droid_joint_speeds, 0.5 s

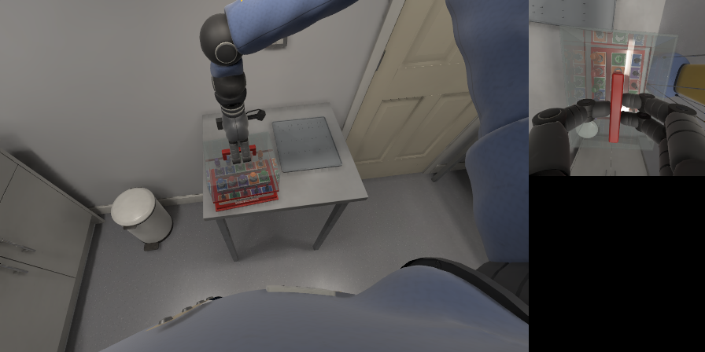R joints 103 19 -116 117 -66 2 1, 617 -3 1053, -1 -1 -100, -100 -7 1, 10, tips 0 -19 158, 15 14 160, -15 14 160. Torso joints 874. Base. Head -8 57. Camera 127 -14 1675, 53 -7 -84, -14 -99 0

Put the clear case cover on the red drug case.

[-0.09, 0.01, 0.01, -0.03, -0.02, -0.07, -0.02, 1.00, 0.000, 0.000, 0.000, 0.000, 0.000, 0.000, 0.000, 0.000, 0.000, -0.005, 0.000, 0.000, 0.000, 0.00, 0.00]
